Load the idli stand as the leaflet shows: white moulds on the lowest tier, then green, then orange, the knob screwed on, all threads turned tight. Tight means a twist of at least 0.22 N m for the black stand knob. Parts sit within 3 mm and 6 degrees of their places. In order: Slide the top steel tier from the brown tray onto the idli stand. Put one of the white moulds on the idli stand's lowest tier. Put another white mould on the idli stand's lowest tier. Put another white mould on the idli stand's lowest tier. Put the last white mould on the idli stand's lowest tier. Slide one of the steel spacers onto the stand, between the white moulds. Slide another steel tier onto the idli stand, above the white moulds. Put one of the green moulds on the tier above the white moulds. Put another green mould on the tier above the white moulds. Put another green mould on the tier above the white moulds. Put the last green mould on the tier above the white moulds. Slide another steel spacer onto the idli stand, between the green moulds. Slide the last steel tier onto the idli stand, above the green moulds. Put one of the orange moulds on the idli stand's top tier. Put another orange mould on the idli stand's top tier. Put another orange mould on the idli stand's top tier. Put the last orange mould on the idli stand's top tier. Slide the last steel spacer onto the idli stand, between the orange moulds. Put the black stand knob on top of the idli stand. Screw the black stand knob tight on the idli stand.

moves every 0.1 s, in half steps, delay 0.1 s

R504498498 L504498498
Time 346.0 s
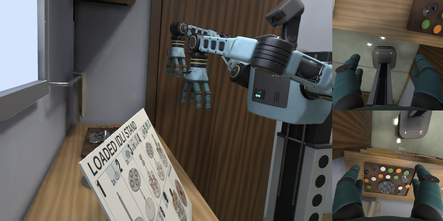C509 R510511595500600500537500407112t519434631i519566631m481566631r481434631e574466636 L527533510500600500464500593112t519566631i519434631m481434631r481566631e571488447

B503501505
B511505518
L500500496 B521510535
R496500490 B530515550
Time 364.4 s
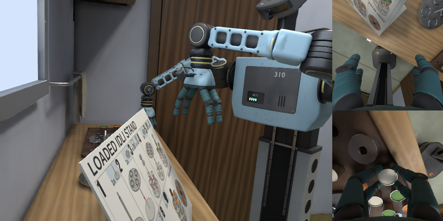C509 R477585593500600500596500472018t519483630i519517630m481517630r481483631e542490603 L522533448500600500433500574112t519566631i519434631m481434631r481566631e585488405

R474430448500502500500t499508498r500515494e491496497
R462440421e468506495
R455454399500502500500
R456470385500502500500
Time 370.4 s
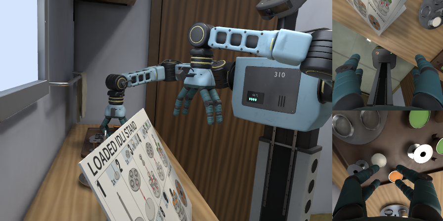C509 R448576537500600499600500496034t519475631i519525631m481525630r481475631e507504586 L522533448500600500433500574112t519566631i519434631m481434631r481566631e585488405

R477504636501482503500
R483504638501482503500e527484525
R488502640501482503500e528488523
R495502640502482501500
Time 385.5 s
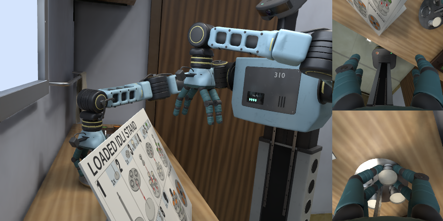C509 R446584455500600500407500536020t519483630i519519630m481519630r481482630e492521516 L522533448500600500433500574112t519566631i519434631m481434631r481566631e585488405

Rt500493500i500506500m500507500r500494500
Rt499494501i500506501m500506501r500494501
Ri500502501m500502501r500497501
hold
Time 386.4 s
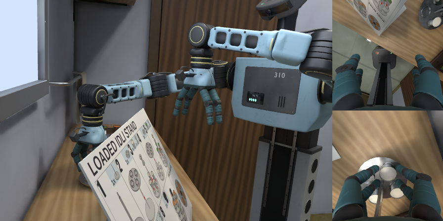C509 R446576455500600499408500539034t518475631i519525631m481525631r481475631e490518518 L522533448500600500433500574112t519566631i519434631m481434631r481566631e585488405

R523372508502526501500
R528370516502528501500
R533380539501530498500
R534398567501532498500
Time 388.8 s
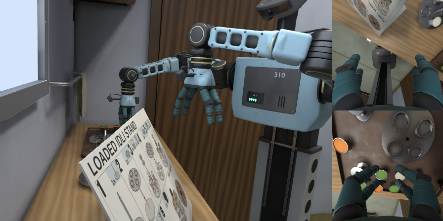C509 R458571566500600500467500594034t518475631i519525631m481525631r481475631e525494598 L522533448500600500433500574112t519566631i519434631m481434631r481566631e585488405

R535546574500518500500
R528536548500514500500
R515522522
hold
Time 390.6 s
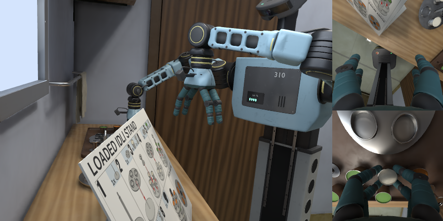C509 R463586576500600500476500597019t518482630i519518631m481518630r481484631e527494599 L522533448500600500433500574112t519566631i519434631m481434631r481566631e585488405

hold
R503494499r500513495
R501474498500502500500
R500454494500508500500
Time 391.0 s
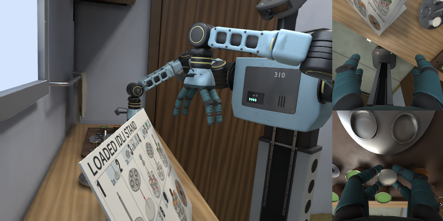C509 R463586576500600500476500597017t519483630i519517630m481517630r481485630e527494599 L522533448500600500433500574112t519566631i519434631m481434631r481566631e585488405

R493440472500518500500
R487440442500526500500
R483450409500532500500e470518489
R489464388500534500500
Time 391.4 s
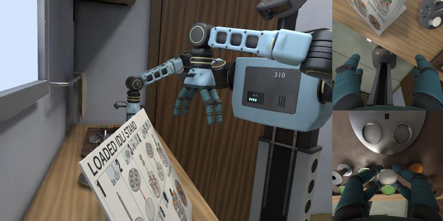C509 R462576570500600500487500599018t519483630i519517630m481517630r481484631e526494599 L522533448500600500433500574112t519566631i519434631m481434631r481566631e585488405

R498474374500536500500
R508480369500534500500
R517484368498534499500
R523488368498532499500
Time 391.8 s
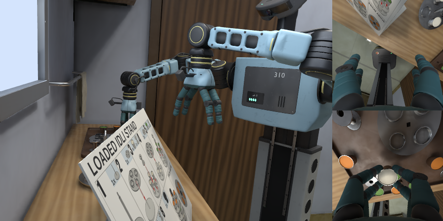C509 R461572551500600501506499600018t519483630i519517630m481517630r481484631e520497596 L522533448500600500433500574112t519566631i519434631m481434631r481566631e585488405

R527490370498532499500
R531492371500532500500
R533492372500534500500
R535492370500534500500
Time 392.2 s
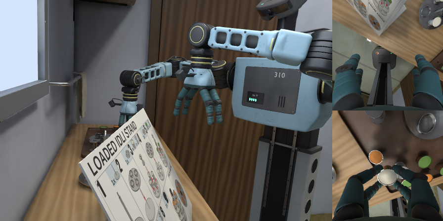C509 R465570525500600501528499596018t519483630i519517630m481517630r481484631e507505586 L522533448500600500433500574112t519566631i519434631m481434631r481566631e585488405

R535494370499534502500
R535494372499534502500
R533496372497536501500e445538408
R531498371498538499500
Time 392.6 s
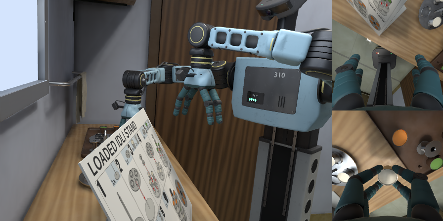C509 R470569505500600501545500589018t519483630i519517630m481517630r481484631e498511576 L522533448500600500433500574112t519566631i519434631m481434631r481566631e585488405

R527500370500540500500
R523500370500540500500
R513504373499542502500
R502508380497544501500
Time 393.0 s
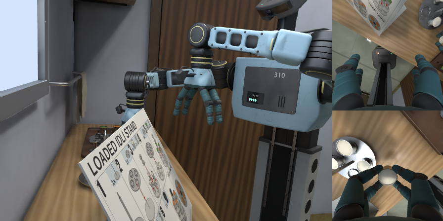C509 R474570482500600501565499576018t519483630i519517630m481517630r481484631e490517557 L522533448500600500433500574112t519566631i519434631m481434631r481566631e585488405

R488514392497544501500i501487494m501489496r501514494
R472520405499544502500
R454528426499544502500
R445536446499544502500
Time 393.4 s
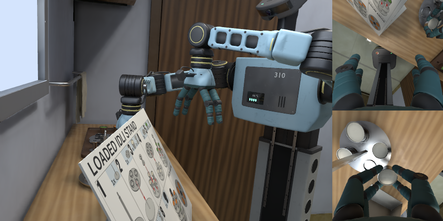C509 R473572462501600501582499557018t519483630i519517630m481517630r481484631e488521537 L522533448500600500433500574112t519566631i519434631m481434631r481566631e585488405

R449538469497538503500t499507498i501486495m501489496r501514494
R463536485497530503500
R480524497499518504500
hold
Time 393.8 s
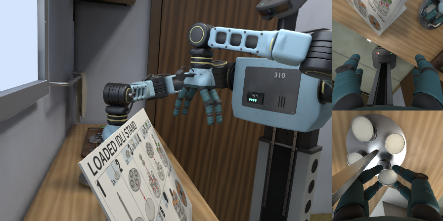C509 R464578454501600500593499536018t519483630i519517630m481517630r481484630e489523527 L522533448500600500433500574112t519566631i519434631m481434631r481566631e585488405

Ri501486495m501489496r501514494
Ri501486495m501489496r501514494
Ri501486495m501489496r501514494
Ri501486495m501489497r501514494
Ri501486495m501489497r501514494
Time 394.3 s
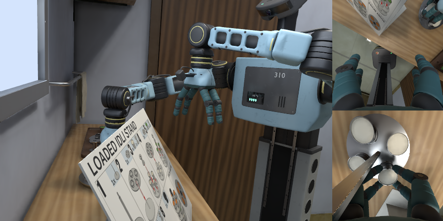C509 R463580454500600500595500532018t519483630i519517630m481517630r481484630e490523526 L522533448500600500433500574112t519566631i519434631m481434631r481566631e585488405

R502498501i501486495m501489496r501514494
Ri501486495m501488496r501514494
Ri501486495m502488496r501514494
Ri502486495m502488496r502514494
Ri502486495m502489496r502514494
R502504501i502486495m502489496r502514494
R499510502i502486494m502488496r502514494
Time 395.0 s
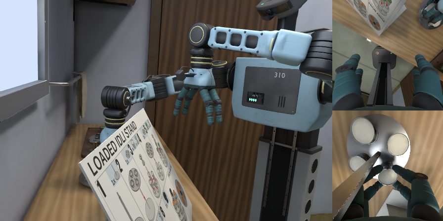C509 R463580455500600500595500532018t519483630i519517630m481517630r481484630e490523526 L522533448500600500433500574112t519566631i519434631m481434631r481566631e585488405

R499516502i502486494m502488496r502514494
R500518500t499505498i501489496m501491497r501510496
R502512501t500502500i500496499m500497499r500504499
Rt500499500i500501500m500501500r500499500
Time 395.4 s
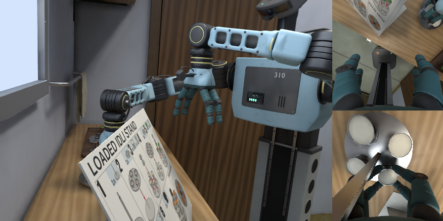C509 R462583455500600500595500532018t519483630i519517630m481517630r481484631e490524526 L522533448500600500433500574112t519566631i519434631m481434631r481566631e585488405

Rt500497500i500503500m500503500r500497500
Rt500495500i500505500m500505500r500495500
Rt500494500i500506500m500506500r500492500
Rt500495501i500505500m500505501
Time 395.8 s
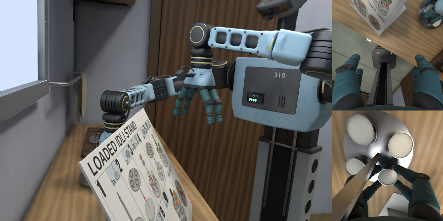C509 R462584455500600500595500532027t519479630i519521631m481521630r481480631e490524526 L522533448500600500433500574112t519566631i519434631m481434631r481566631e585488405

Rr500496500
Ri500501500
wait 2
R503474499
R501446498t500494500i500506500m500506500r500494500
